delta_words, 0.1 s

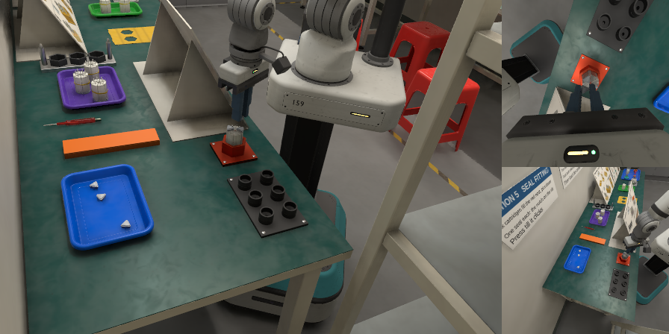R 24 477 778, -1 100 0, -58 0 -81, 14. Camera 579, 6 62 78, 100 -10 0

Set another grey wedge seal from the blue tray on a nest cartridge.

R left 1 down 16 away 1 tipaway 0 close 3
